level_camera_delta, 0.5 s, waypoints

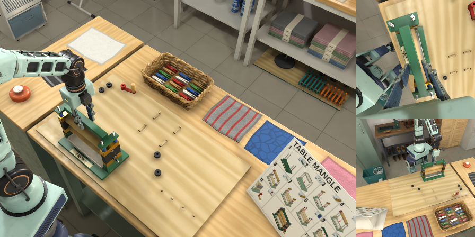R -306 1035 791, 0 100 0, 64 0 76, 40. Base. Camera 1253, 3 79 61, 100 -3 0

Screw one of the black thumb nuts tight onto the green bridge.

R504461497500503500500 B500500500
